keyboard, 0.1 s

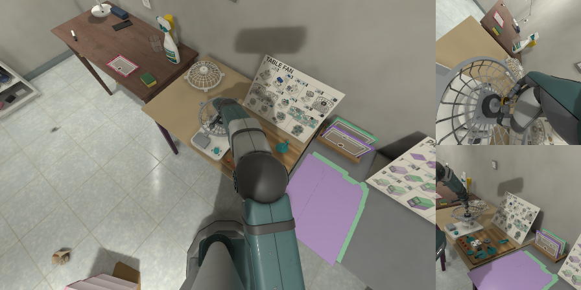R 22 720 503, 22 97 12, -44 -1 90, 9, tips 18 29 107, 18 63 108, 6 44 64. Base. Head 90 65. Camera 884, 0 91 42, 100 0 0

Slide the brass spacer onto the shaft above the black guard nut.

> a1 s1 x9
